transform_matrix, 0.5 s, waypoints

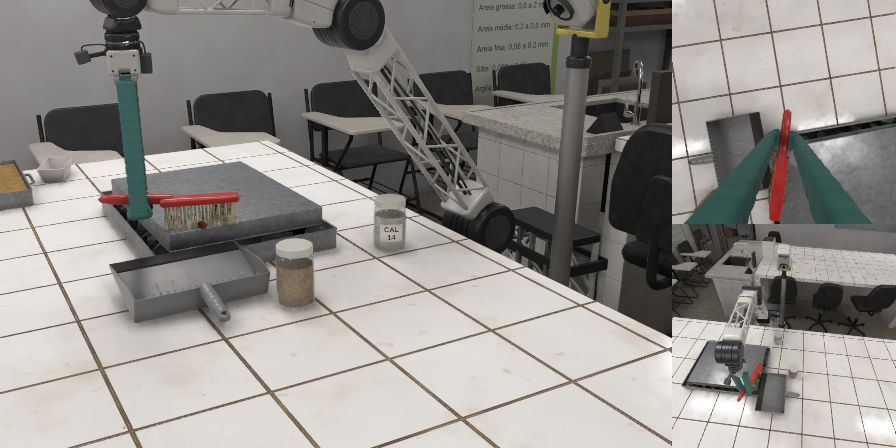R 984 134 143, -1 -2 -100, -23 -97 2, 16. Camera 1247 1643 609, -40 -86 -33, -91 42 -1
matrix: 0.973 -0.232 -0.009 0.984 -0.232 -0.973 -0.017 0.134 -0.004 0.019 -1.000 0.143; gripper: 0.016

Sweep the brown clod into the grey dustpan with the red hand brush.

matrix: 0.978 -0.207 -0.011 0.999 -0.208 -0.978 0.000 0.203 -0.010 0.003 -1.000 0.144; gripper: 0.000
